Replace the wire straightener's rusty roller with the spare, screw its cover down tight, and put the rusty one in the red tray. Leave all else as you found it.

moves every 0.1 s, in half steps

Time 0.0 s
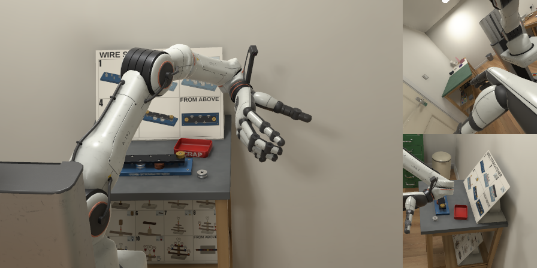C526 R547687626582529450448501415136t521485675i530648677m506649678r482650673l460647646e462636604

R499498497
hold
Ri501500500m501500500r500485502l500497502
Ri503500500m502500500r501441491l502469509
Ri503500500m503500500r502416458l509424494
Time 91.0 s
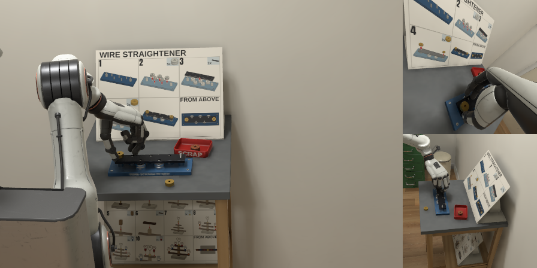C526 R431733695500600500582499557042t514533677i534597678m509597678r486557594l470555585e420631577

R490498540t507499501
R514500537t506503500
R533498529t505507500
R543498507t501508499
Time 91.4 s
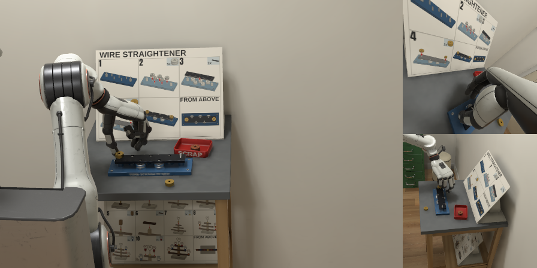C526 R433733704500600500582500557045t526530678i534597678m509597678r486557594l470555585e420634584

R544496485t498509499
R532498464t495507498
R513500453t491502499
R487500457t492497500
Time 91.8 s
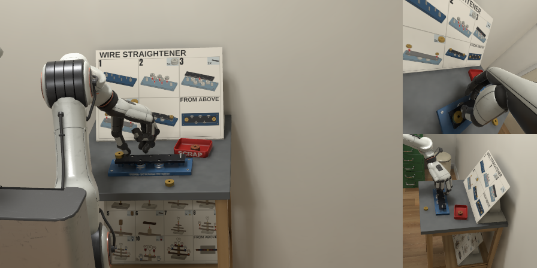C526 R438733697500600501583500556031t523544675i534597678m509597678r486557594l470555585e422632579

R467500467t494493501
R456500486t497491502
R456500508t501489502
R469500528t505492502
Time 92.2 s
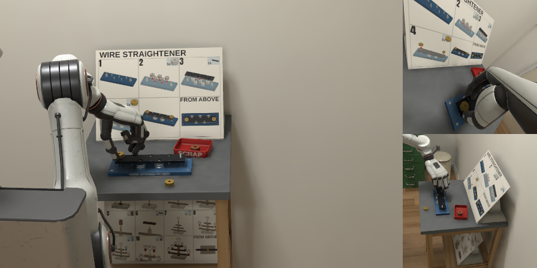C526 R431733695500600500582499557041t513535676i534597678m509597678r486557594l470555585e420631577

R490498540t508497501
R515498540t508502500
R533498529t506506499
R543498507t503509499
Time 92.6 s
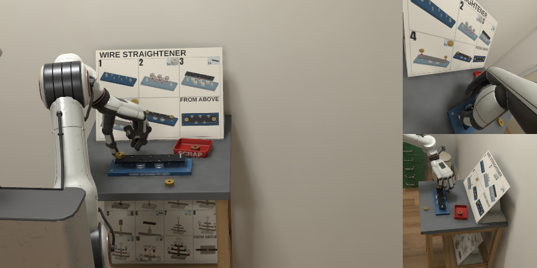C526 R432733703500600500582500557047t525528677i534597678m509597678r486557594l470555585e420634584

R544498485t499509499
R531498466t495508499
R516498452t489505499
R489496453t489499500
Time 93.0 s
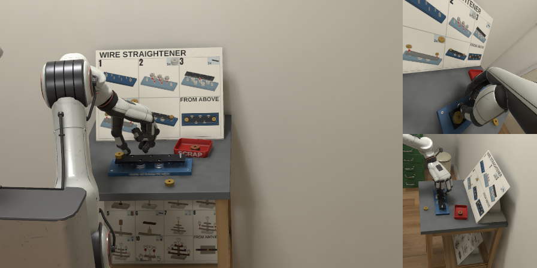C526 R438733698500600501583500556032t526544675i534597678m509597678r486557594l470555585e422632579

R468500465t491494501
R455500488t495491502
R456500508t499489502
R469500528t504491502
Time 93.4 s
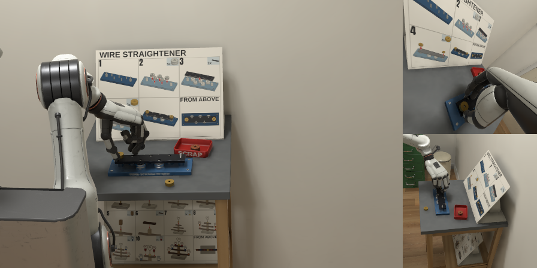C526 R430733696500600500582499557042t513534676i534597678m509597678r486557594l470555585e420631577

R490500541t508496501
R515500538t509501501
R533500529t507506500
R545498508t504509499
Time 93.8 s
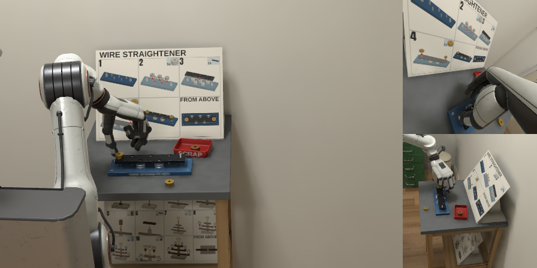C526 R433733704500600500582500557047t525528678i534597678m509597678r486557594l470555585e420634584

R544498485t500511498
R532496464t495509498
R516496452t489506499
R488496455t489499500
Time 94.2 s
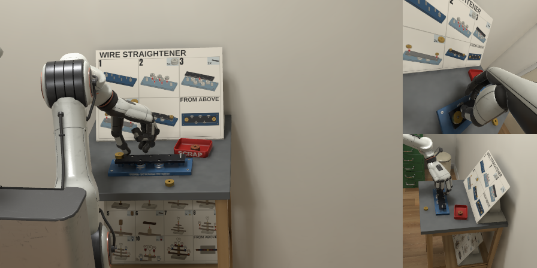C526 R438733697500600501583500556030t524545675i534597678m509597678r486557594l470555585e422632579

R468500465t492494501
R456500486t495491502
R457502507t500489502
R472502509t504491502
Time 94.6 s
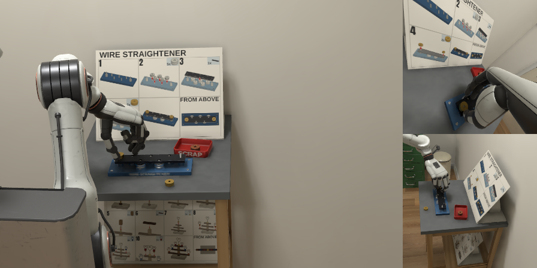C526 R430733695500600500582499557040t514535676i534597678m509597678r486557594l470555585e420631577

Rt508495501
R498498499t507499501
Rt504501500
R500498500t502503500
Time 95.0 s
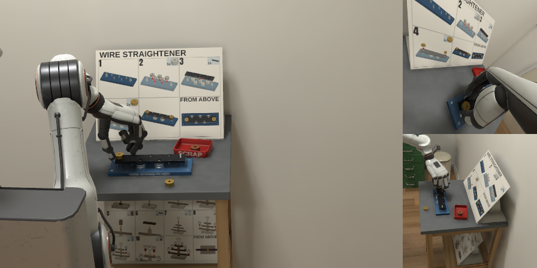C526 R429733696500600500582500557043t522533677i534597678m509597678r486557594l470555585e420631578

R499498517t500503500
R499498535
R516500536t500505499
R533498529
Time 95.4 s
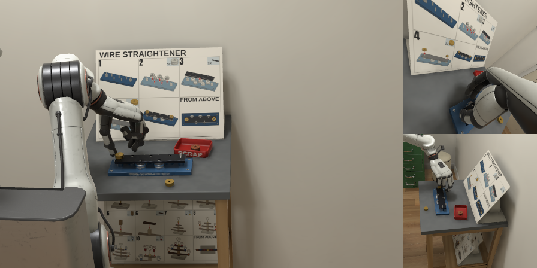C526 R430733702500600500582500557043t523532678i534597678m509597678r486557594l470555585e419634583

R539498511t499506499
R536498499t497506499
R529498505
R517498515t495501499
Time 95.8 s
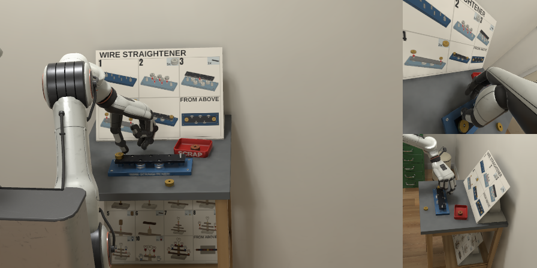C526 R437733705500600500582500557037t521539676i534597678m509597678r486557594l470555585e421635585

R482498516t499498500
R449498505t500497500
R439498478
R452498456
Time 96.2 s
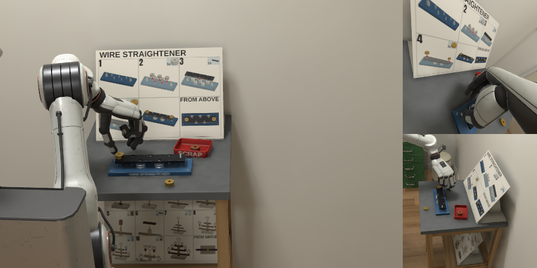C526 R427733704501600500582499557039t521536676i534597678m509597678r486557594l470555585e419635585

R481500441
R506502441
R511500463
R504498486
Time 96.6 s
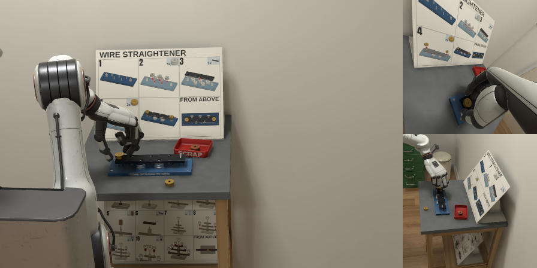C526 R427734694500600501582499557039t521536676i534597678m509597678r486557594l470555585e419631577

hold
hold
hold
hold
R503496499t501504500i500494500m500495500
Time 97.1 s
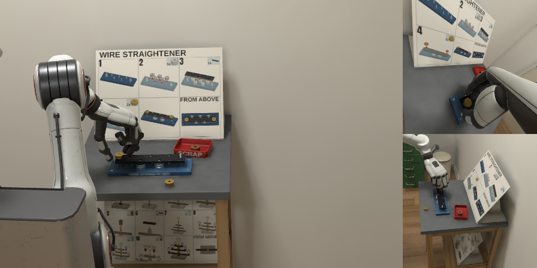C526 R427734694500600500582500557039t521536676i534597678m509597678r486557594l470555585e419631577

R504496497500496500500
R504496497500482500500i500494500m500495500
R502498496500466500500t500503501i500494500m500495500
R501498498502446501500i500494500m500495500
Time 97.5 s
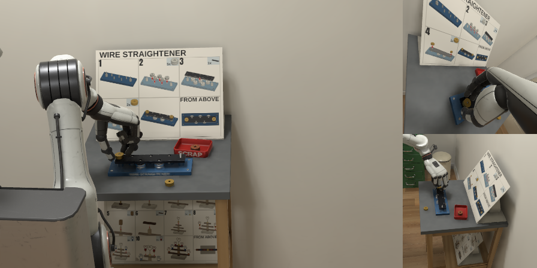C526 R427733694501600500574500568028t522540676i534589678m509591678r486557594l470555585e420630574

R501500498502432501500t500504500i500494500m500495500
R504498497502438501500t500506500i500494500m500495500
R504498497501456503500t500506500i500494500m500495500
R502498496501478503500t500501500i500499499m500498500
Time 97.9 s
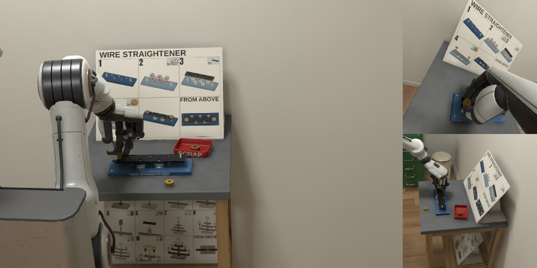C526 R427733694501600500538500592019t522544677i534584679m509585678r486557594l470555585e424627568

Rt501514496i498492497m500494497r500500498l500500498
Rt502527490i497485494m499488494r500500496l501500496
R501498498502500501500t503537485i496480492m499483491r500500496
R501498498r500500496l501501496
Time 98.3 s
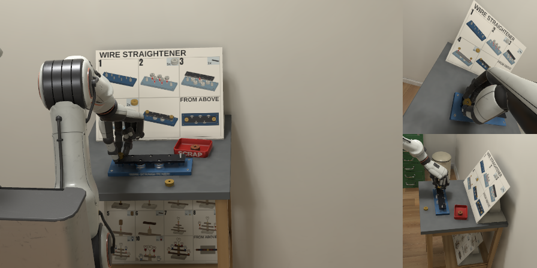C526 R427734694500600500535500594015t522547676i534583678m509584678r486557591l470555581e424627567

Ri496480492m499483492r500500496l501501496
Rr500501496
Rt504532488i496481493m499484493r500501496l500501497
Rt505535486i495480492m499484492r500501496l500501497
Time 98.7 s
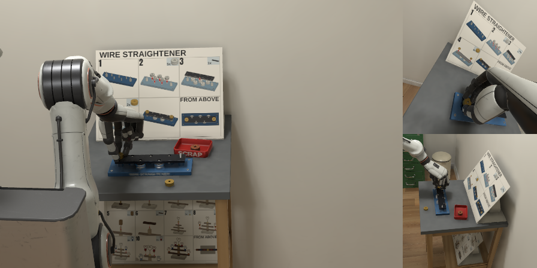C526 R427734694500600501535499594014t521548676i535582678m508583677r486557586l470557577e424627567

R503498499500510500500r500501496l500501497
R503498499500522500500t505532488i495482493m500486494r500501496l500501497
R501498498500536500500t506535486i495480492m500485493
R501498498500546500500r499502498l500501498
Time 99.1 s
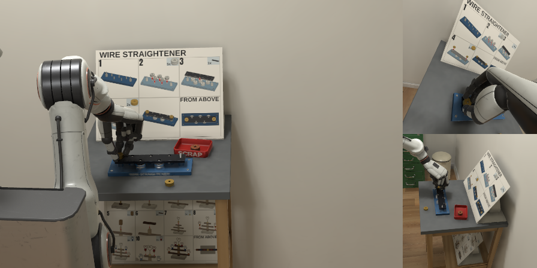C526 R427734694500600501550499587013t520548676i534582678m508583677r486558581l469558573e423628568

R500498500498550499500l500501499
R500498500498550499500r499502499
R500498500498550499500
R500498500498548499500
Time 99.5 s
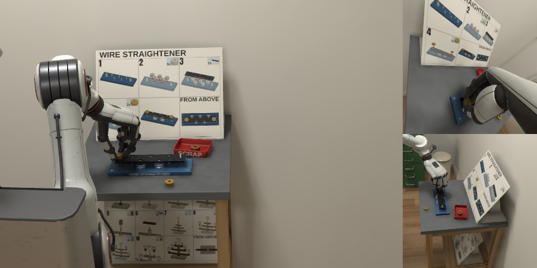C526 R427734694500600501578500562013t520548676i534582678m508583677r485560580l469559572e420630575

R500498500498548499500
R500500500498550499500
R501500498498548499500
R501500498498548499500
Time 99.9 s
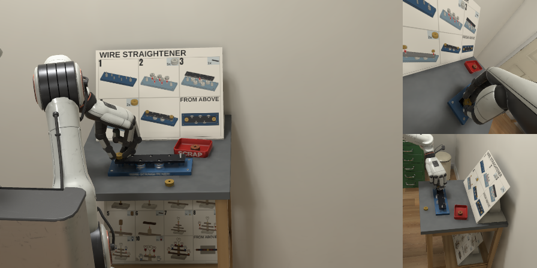C526 R427734694500600501596500529013t519548676i534582678m508583677r485560580l469559572e416635584

R500500500498550499500
R500500500498550499500t509535486r500501499
R501500498499550502500
R503500499499548502500
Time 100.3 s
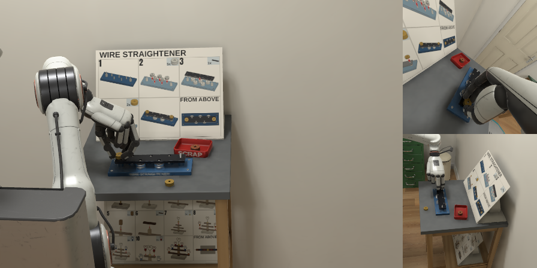C526 R427734695501600501600499497013t519548676i534582678m508583677r485561580l469559572e414642594

R502500501497536501500
R500500500497522501500
R501498498500498500500
hold
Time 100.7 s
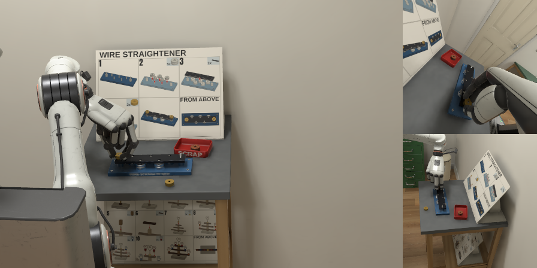C526 R427734695501600500597499476013t519548676i534581678m508584677r486561579l469559572e413646599

Rt511535486i496480492
hold
hold
R503498499500512500500
R503498499500524500500
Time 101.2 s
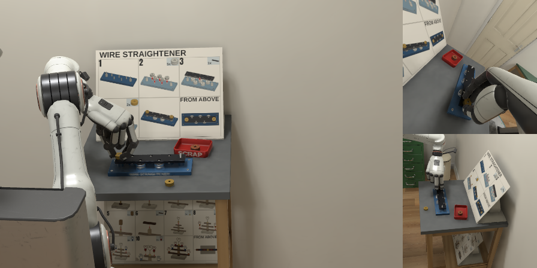C526 R427734694501600500597499475013t521548676i536581678m508583677r486561579l469559572e413646599

R503498499502538501500
R503498499502546501500
R502498501499540502500
R502498501499530502500
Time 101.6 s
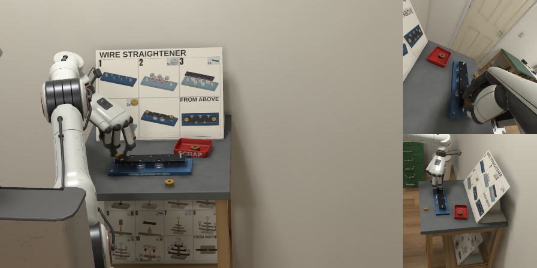C526 R427734695501600500585499448013t521548676i536581678m508584677r486561579l469559572e413654607

R503498499500516500500
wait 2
Rt508527490i495485494m500487494
Rt503509497i498495498m500496498
Rt500499500i500501500m500501500
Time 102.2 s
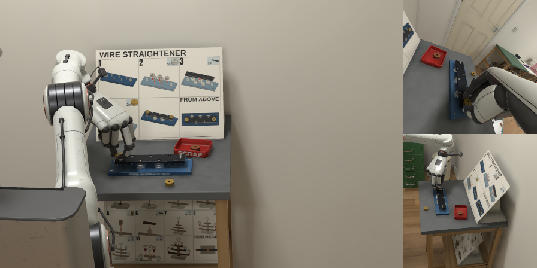C526 R427734695501600500582499442014t520547676i535581678m509584677r486561579l469559572e413656609

Rt500499500
Rt501499500i500502500m500501500
Rt501499500i500502500m500502500
R501500498500488500500t501495500i500507500m500506500r500499502l500499502
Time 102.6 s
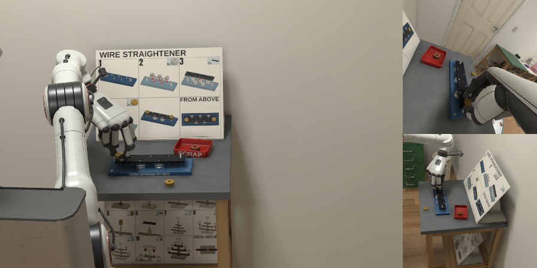C526 R427734695501600500582499443019t520545676i535584678m508587678r486561579l469559572e413656609

R501500498500472500500t501489500i499515500m500513500
R501498498500456500500i500515500m500513500r500497508l501497507
R501498498502444501500t501495500i499513500m500505500r500498506l501499504
R500498496502438501500i498507500l501498508
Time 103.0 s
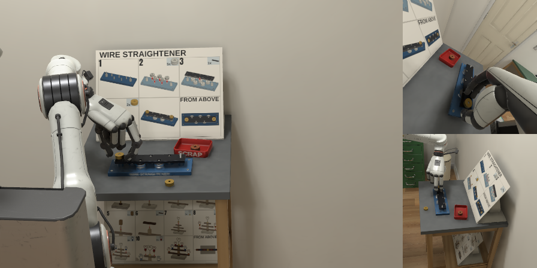C526 R427734695501600500597499476043t521535676i534600678m508599678r486558587l469557578e413648601

R500496496502438501500t500501500r500500503l501499506
R501496498500438500500r500500503
R501496498502440501500i500498500m501500500r500500503
R500496500504450502500i501496500r500500503l501500501
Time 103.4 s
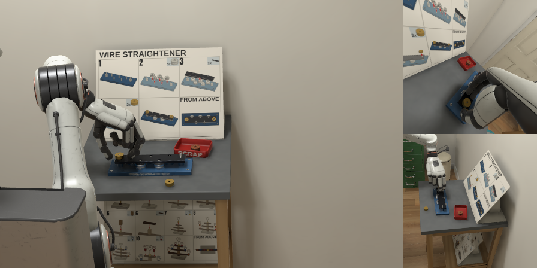C526 R427734694500600500598500521042t521536676i531602678m509597678r486558590l469556584e415638588

R498498504504462500500i503494500r500500503
R500500500503480499500
R501496498502494501500r500499502
hold
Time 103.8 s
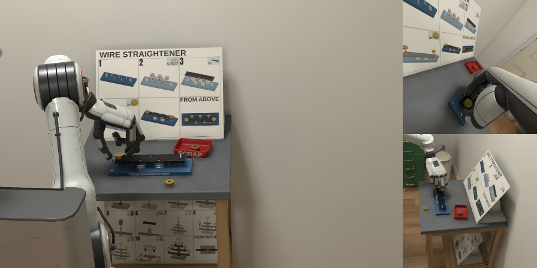C526 R427734695500600501594499534040t521536676i533597678m509597677r486557593l470555584e417635584

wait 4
R504498497
hold
hold
hold
R502496496t500504500i500497500m500496500
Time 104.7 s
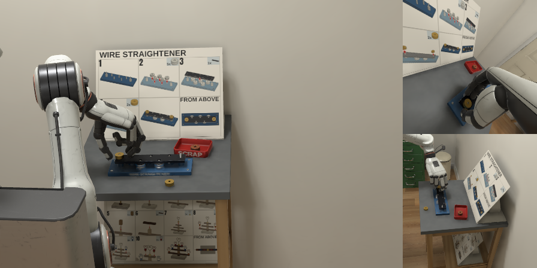C526 R427734695500600501594500533040t521536676i533597678m509597677r486557594l470555584e417634583

R503494495500498500500
R503496495500486500500i500496500m500496500
R502500496500472500500t500503500i500497500m500496500
R502500496500466500500t500503500i500496500m500496500
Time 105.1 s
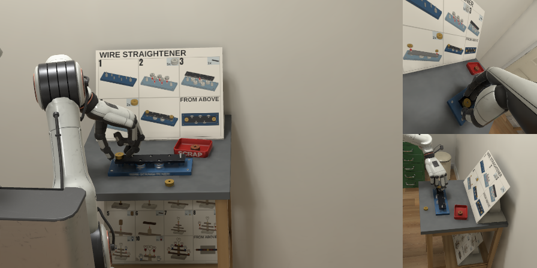C526 R427733694500600501592500540032t521539676i533593678m509593677r486557594l470555584e418633580

R502498496502468501500t500503500i500496500m500496500
R501498498502482501500t500503500i500496500m500496500
Rt500503500i500496500m500496500
R501498498t500499500i500496500m500496500
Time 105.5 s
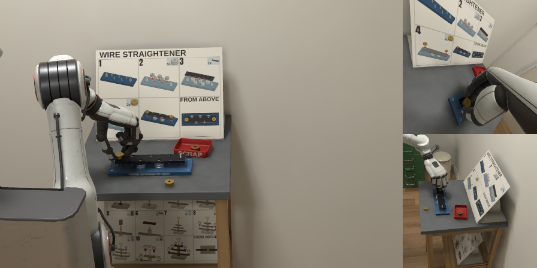C526 R427734694500600501583500556024t521543676i533588678m509588678r486557594l470555584e419631577

Ri500496500m500496500
Ri500496500m500496500
Ri500501500m499500500
Rt501514497i499495498m499495497r500501498l500500499
Rt502527492i498489496m499489495r500500496l500500496
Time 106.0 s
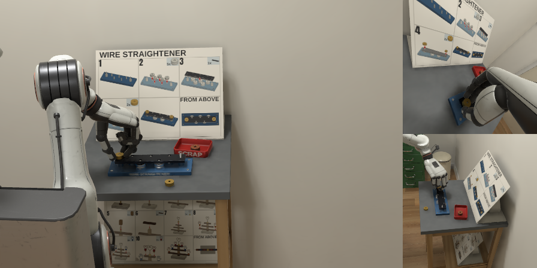C526 R427734694500600501583500556018t521544676i533584677m508583677r486557593l470556584e419631577

Rt504536487i497483494m499484493r500500496l501501496
Rm499485493r500500496l501501496
Ri497482494m499484493r500500496l501501496
R503496499500510500500t503530489i498484494m500487494r500501496
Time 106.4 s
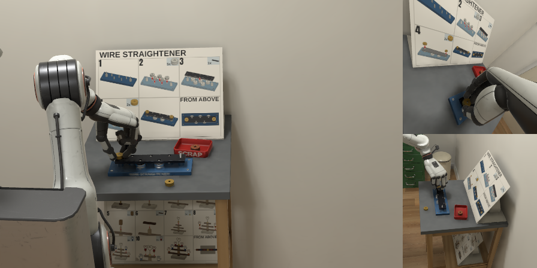C526 R427734694500600501583499555014t521546676i533584678m507580676r486557587l470557578e419631577

R503498499500524500500t504534487i497482493m500486493r500501496l500501497
R502498501500538500500m500489494r500501496l500501497
R500498500500548500500r499501496l500501497
R502498501500552500500r499501496l500501497
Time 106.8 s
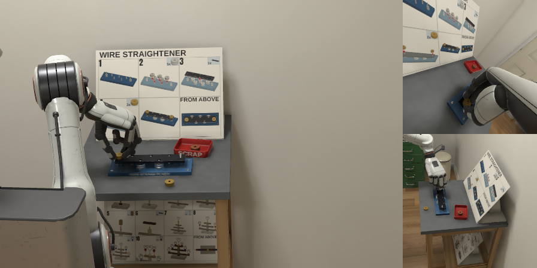C526 R427734694500600502596499528014t518547675i534582677m508581676r486558582l469558574e417634583

R503498499498554499500
R503498499498554499500t509533488m500486494r500502498l500501498
R503500499498554499500
R504500497499554502500
